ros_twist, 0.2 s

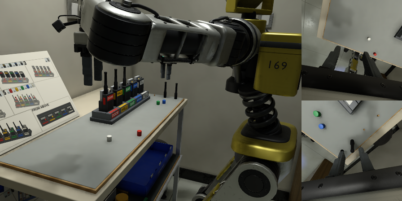R 484 -345 927, 0 0 -100, 92 -39 0, 34. L 351 336 1039, 0 0 -100, 33 -94 0, 54. Base. Camera -120 833 1180, 48 -83 -28, -86 -51 4

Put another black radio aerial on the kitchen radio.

right_twist: {linear: {x: -0.006, y: -0.014, z: -0.021}, angular: {x: 0.01, y: 0.01, z: 0.20}}
right_gripper: {position: 0.034}
left_twist: {linear: {x: 0.000, y: 0.000, z: 0.000}, angular: {x: 0.00, y: 0.00, z: 0.00}}
left_gripper: {position: 0.054}
cmd_vel: {linear: {x: 0.000, y: 0.000}, angular: {z: 0.00}}
